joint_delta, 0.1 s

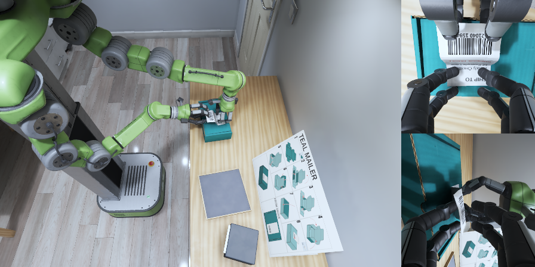R joints -45 -16 30 82 -44 -50 75, 555 68 968, 94 13 -31, 31 4 95, 19, tips 18 -22 146, 18 13 145, -18 12 145, -18 -19 146. L joints -11 46 24 18 41 -117 -32, 632 78 934, -13 -2 -99, -14 99 0, 28, tips 18 22 146, 18 -22 146, -18 -24 147, -18 24 147. Torso joints 787. Base. Camera 512 -572 1867, 1 51 -86, 100 -3 -1

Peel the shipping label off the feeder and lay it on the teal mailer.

R499496505505506495495505t500498501i500503501m500503501r500497501 L502492525493514477511501t500500500i500500500m500494501r500506501 B500500500
